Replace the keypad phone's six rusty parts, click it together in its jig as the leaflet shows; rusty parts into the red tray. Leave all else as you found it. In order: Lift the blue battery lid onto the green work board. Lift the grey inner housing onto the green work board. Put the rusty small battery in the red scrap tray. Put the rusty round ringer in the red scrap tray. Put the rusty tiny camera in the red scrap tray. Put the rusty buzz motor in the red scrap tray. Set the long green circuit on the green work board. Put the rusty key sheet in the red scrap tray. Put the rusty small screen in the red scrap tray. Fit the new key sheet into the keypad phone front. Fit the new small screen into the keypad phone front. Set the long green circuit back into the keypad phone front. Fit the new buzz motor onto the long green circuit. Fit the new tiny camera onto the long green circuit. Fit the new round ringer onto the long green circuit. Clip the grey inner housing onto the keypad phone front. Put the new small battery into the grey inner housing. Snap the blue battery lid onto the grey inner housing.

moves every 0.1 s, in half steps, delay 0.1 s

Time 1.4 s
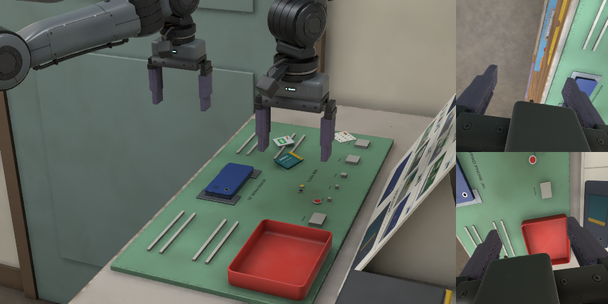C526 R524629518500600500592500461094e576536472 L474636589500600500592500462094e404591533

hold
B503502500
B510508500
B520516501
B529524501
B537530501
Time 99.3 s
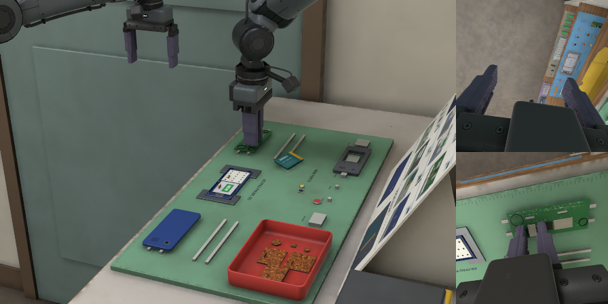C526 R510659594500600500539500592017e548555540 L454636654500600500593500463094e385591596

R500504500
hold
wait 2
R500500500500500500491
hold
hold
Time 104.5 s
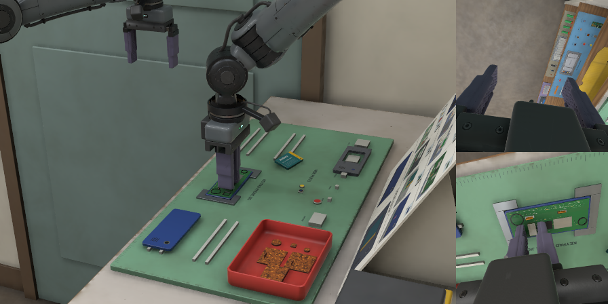C526 R497658548500600500538500592017e552543513 L454636654500600500593500463094e385591596

hold
hold
R504492501500502500497
R513486502500510500497
R539486507500528500500
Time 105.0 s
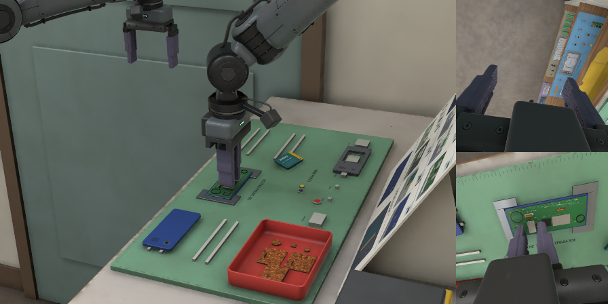C526 R498657548500600500540500592017e553542513 L454636654500600500593500463094e385591596

R569490513500546500500
R596494515500562500500
R608498516500574500500
R601500516500570500500
R582500515499556502500
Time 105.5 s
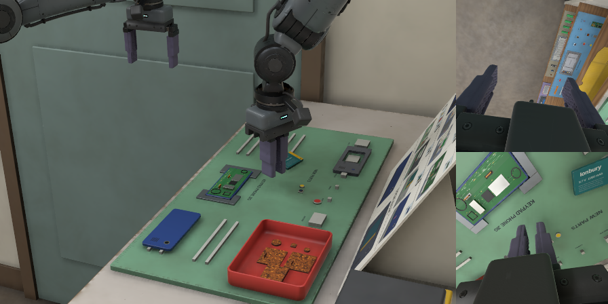C526 R521655551500600500581500558014e555532509 L454636654500600500593500463094e385591596

R552500509500536500500
R524500504500516500500
R507506500500506500500
R502508501
R498510499
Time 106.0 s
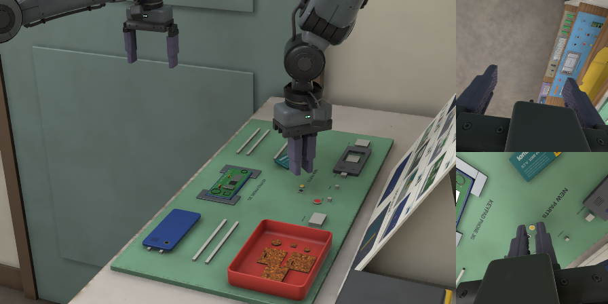C526 R531656553500600500593500538014e556529508 L454636654500600500593500463094e385591596

R498508499
hold
hold
hold
R500510500
R498520499
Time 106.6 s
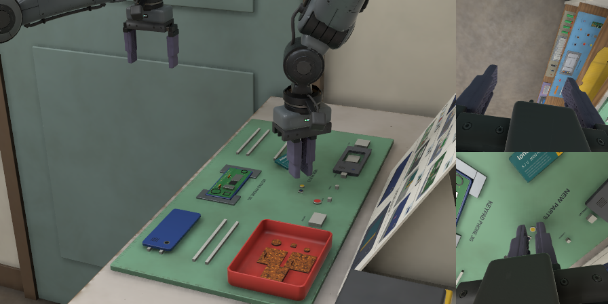C526 R530657553500600500593500538014e556530509 L454636654500600500593500463094e385591596

R498520499
R499516497
R501512498
R500508500
R499506502
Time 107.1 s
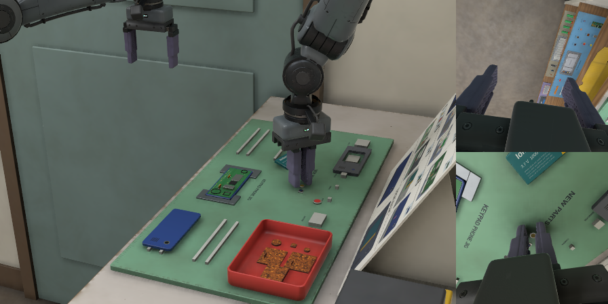C526 R530662553500600500593500538014e555534510 L454636654500600500593500463094e385591596

R500504500
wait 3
R500500500500500500497
R500500500500500500496
hold
hold
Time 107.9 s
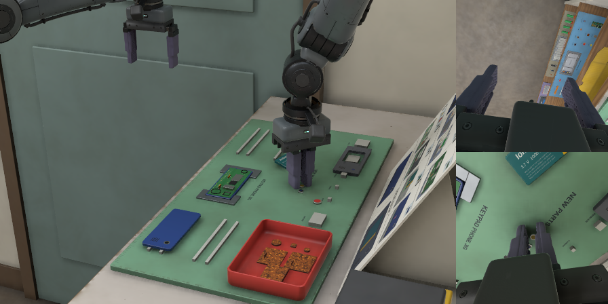C526 R530662553500600500593500538014e555534510 L454636654500600500593500463094e385591596

R500500500500500500497
hold
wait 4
R500498500
R500496500
R500490500
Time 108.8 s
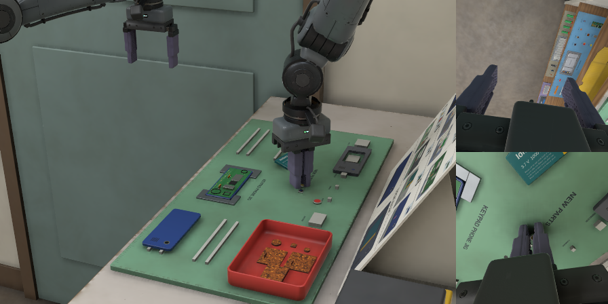C526 R530662553500600500593500538009e555534510 L454636654500600500593500463094e385591596

R499482502
R488474506500510500500
R470468516500528500500
R445474530500550500500e502512518
R419488544500570500500
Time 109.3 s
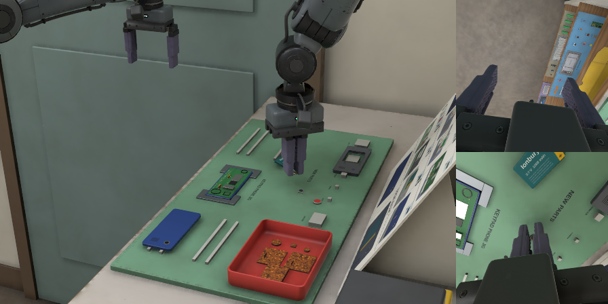C526 R526656555500600500597500523009e555532509 L454636653500600500593500463094e385591596

R411498548500578500500
R420502542500572500500
R444508529500554500500
R469518517500530500500
R488522506
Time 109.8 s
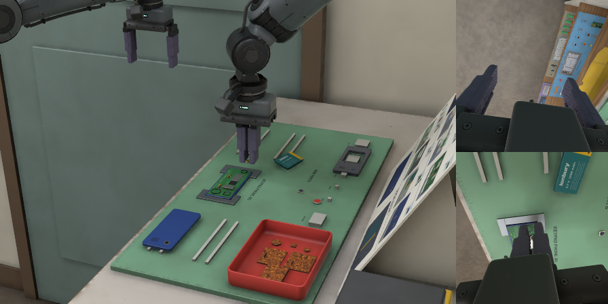C526 R506656566500600500593500464009e553545519 L454636654500600500593500463094e385591596

R497516501500502500500
R500510500
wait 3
R500500500
R500502500
R500504500
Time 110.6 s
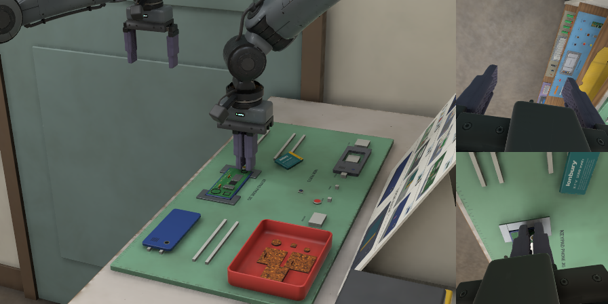C526 R506659566500600500593500462009e551549520 L454636654500600500593500463094e385591596

R500506500
hold
R498504499
hold
R500502500
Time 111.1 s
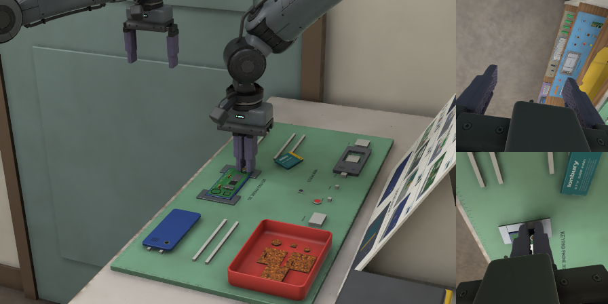C526 R505661566500600500593500462009e551549520 L454636654500600500593500463094e385591596

hold
hold
R500500500500500500506
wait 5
R500498500
R500494500
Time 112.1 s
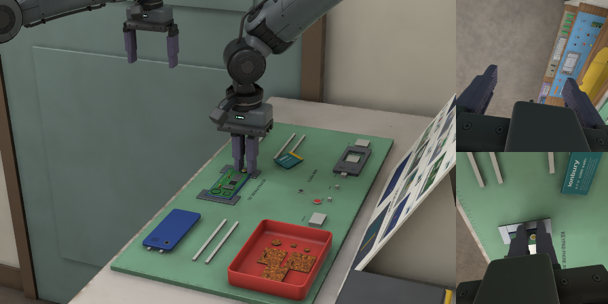C526 R505661566500600500593500462015e551549520 L454636654500600500593500463094e385591596

R502490501
R502486501
R500488500
R500494500
hold
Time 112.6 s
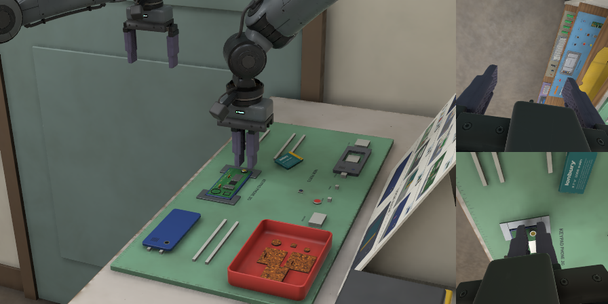C526 R506658566500600500593500462015e552548520 L454636654500600500593500463094e385591596

hold
R495504489
R490508479
R492508483
R496506495
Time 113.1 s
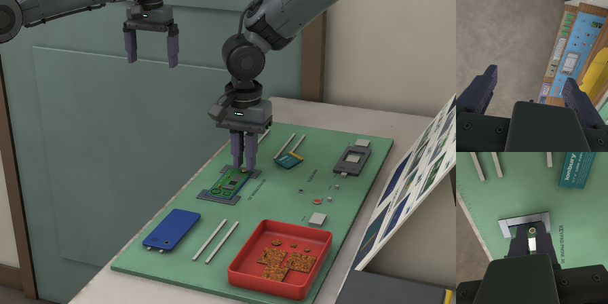C526 R505659564500600500593500462015e552548519 L454636654500600500593500463094e385591596

R499506502
R500508500
R500508500
R502506501
hold
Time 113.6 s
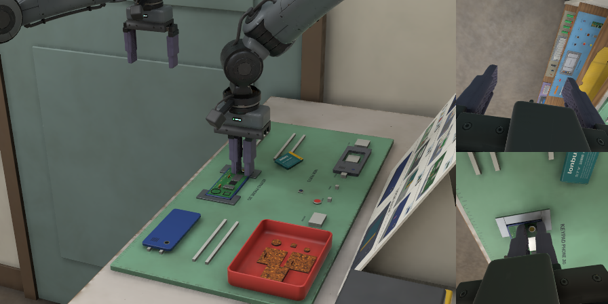C526 R504661563500600500593500462015e551549519 L454636654500600500593500463094e385591596

hold
R500502500500502500497
hold
R500502500500500500496
hold
hold
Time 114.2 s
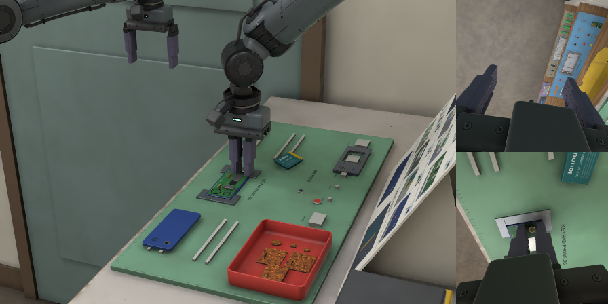C526 R504661563500600500592500462015e551549519 L454636654500600500593500463094e385591596

R500502500500500500497
hold
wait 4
R500500500
R500496500
R502494501
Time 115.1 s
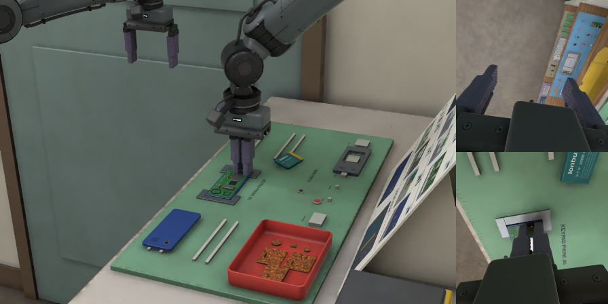C526 R504661563500600500592500462009e551549519 L454636654500600500593500463094e385591596

R502494501
R500496500
hold
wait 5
R498502499
R498504499
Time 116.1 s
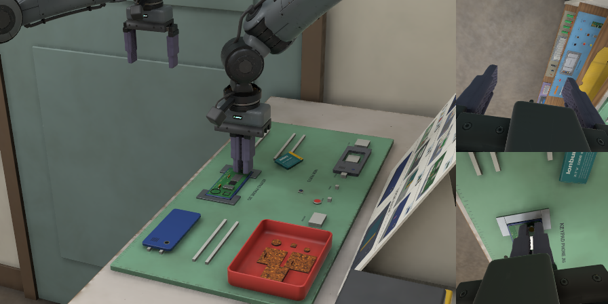C526 R504660563500600500592500462009e551548519 L454636654500600500593500463094e385591596

R500504500
R500504500
R500504500
hold
hold
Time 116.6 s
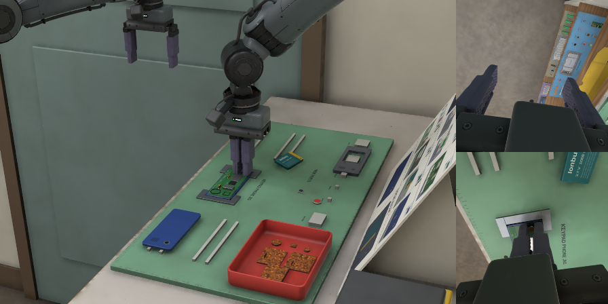C526 R504661563500600500592500462009e551549519 L454636654500600500593500463094e385591596

hold
R500500500500500500506
hold
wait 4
R500498500
R500492500
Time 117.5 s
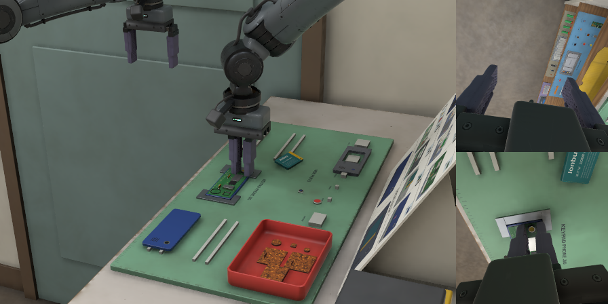C526 R504661563500600500592500462015e551549519 L454636654500600500593500463094e385591596

R502488501
R502488501
R500490500
R498494499
R500496500
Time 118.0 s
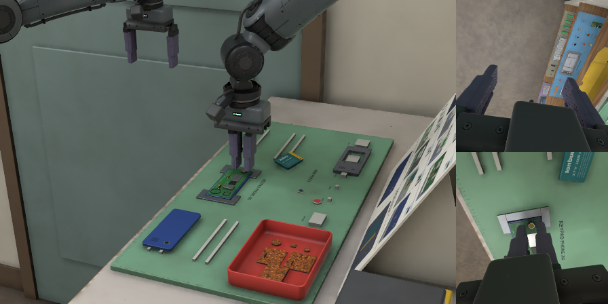C526 R504658563500600500592500462015e552548519 L454636654500600500593500463094e385591596

hold
hold
hold
R504494498
R510488492500498500500
R532486478500496500500
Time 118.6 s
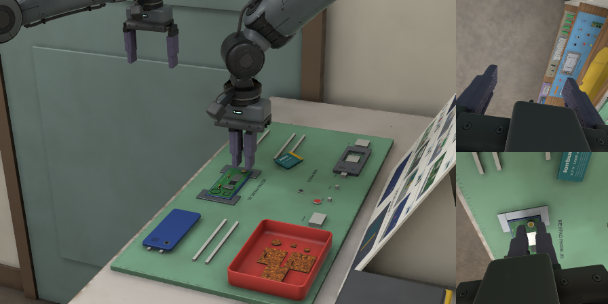C526 R505657563500600500592500462015e552547518 L454636654500600500593500463094e385591596

R554490464500494500500
R577496448500494500500
R587500441500492500500
R581500446500492500500
R564498457500494500500
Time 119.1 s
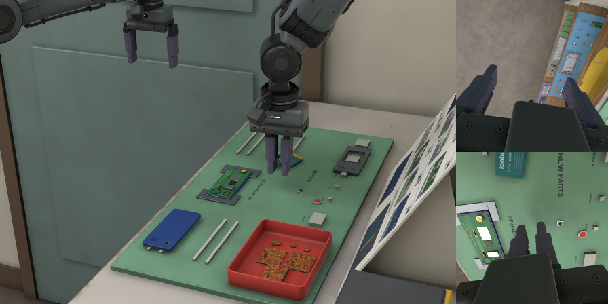C526 R523655551500600500595500468015e555533509 L454636653500600500593500463094e385591596

R540500474
R518502488500498500500
R504504498
R500508500
R500510500
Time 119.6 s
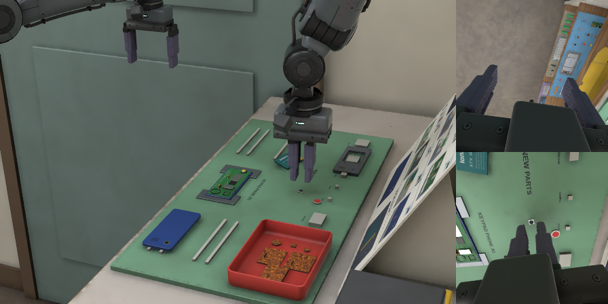C526 R530655546500600500595500470015e556526505 L454636654500600500593500463094e385591596

R500508500
hold
hold
hold
R498510499500506500500
R498518499500510500500
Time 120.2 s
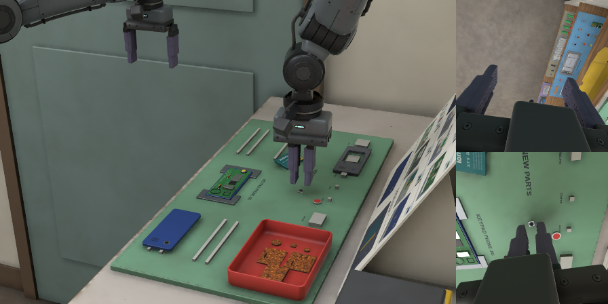C526 R530657546500600500595500470015e555527506 L454636654500600500593500463094e385591596

R498520499
R499516502
R500512500
R498508499
R498506499
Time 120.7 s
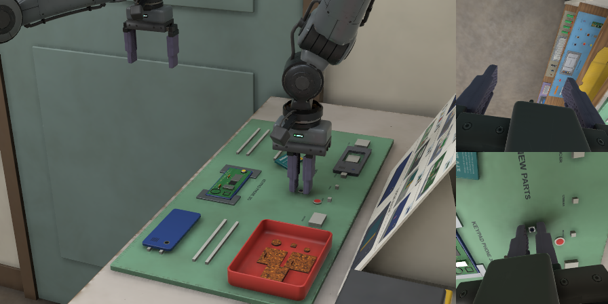C526 R530661546500600500594500466015e555531507 L454636654500600500593500463094e385591596

R500504500
hold
hold
hold
R500500500500500500494
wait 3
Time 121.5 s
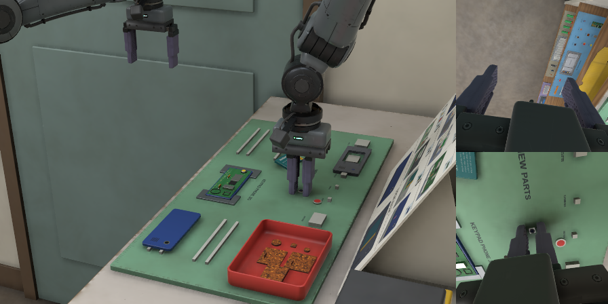C526 R530662546500600500594500466015e555531507 L454636654500600500593500463094e385591596

R500500500500500500497
hold
R500498500
R500496500
R500490500
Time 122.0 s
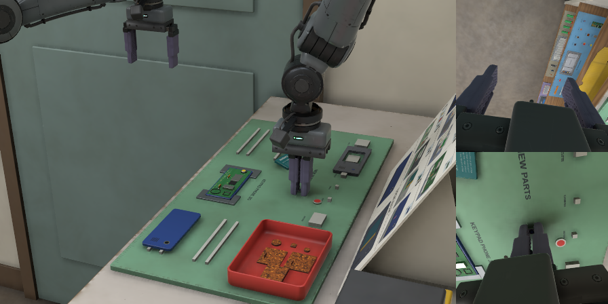C526 R530662546500600500594500466008e555531507 L454636654500600500593500463094e385591596

R498480499
R484472499
R459468496500502500500
R424476494500504500500
R396490489500504500500
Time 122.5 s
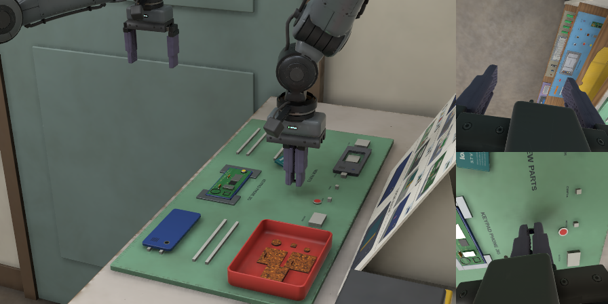C526 R526656545500600500594500466008e555528506 L454636654500600500593500463094e385591596

R384500488500504500500e493546514
R391502488500504500500e490552518
R421506494
R456514494
R482518498
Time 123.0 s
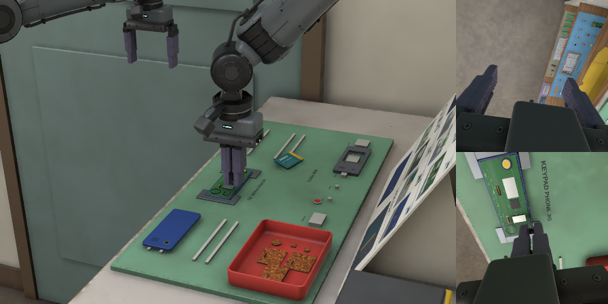C526 R498656543500600500593500462008e553539509 L454636654500600500593500463094e385591596

R496518499
R498512499
hold
hold
hold
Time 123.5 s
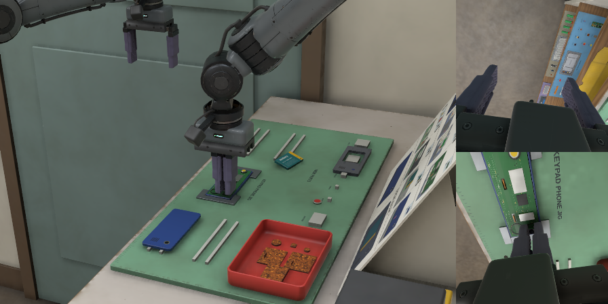C526 R496659542500600500593500462008e552543509 L454636654500600500593500463094e385591596

R502502501500502500500
R500506500500504500500
R500506500500504500500
R500504500
R500504500
R500504500
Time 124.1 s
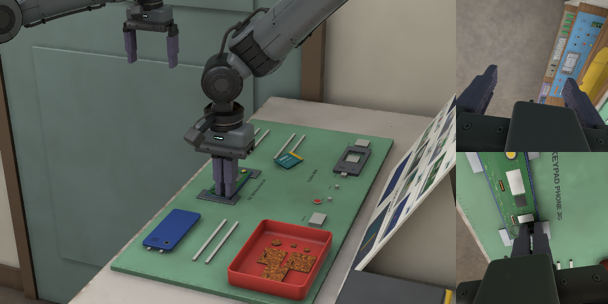C526 R496660542500600500592500460008e552543509 L454636654500600500593500463094e385591596

hold
R499502502
hold
R500500500
hold
hold
R500500500500500500507
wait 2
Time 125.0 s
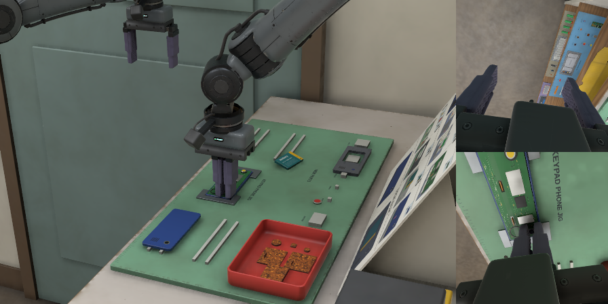C526 R496661542500600500592500460008e551544509 L454636654500600500593500463094e385591596

hold
hold
R500496500
R500492500
R500488500
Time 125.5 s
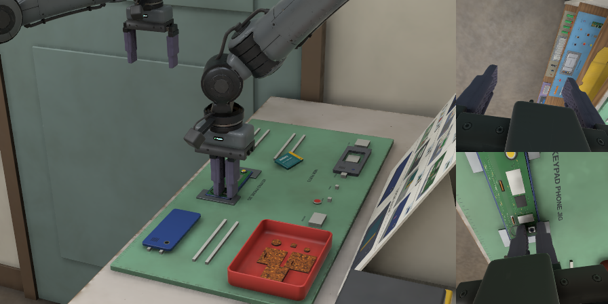C526 R496660542500600500592500460015e551544509 L454636654500600500593500463094e385591596

R500488500
R502492501
R502494501
hold
hold
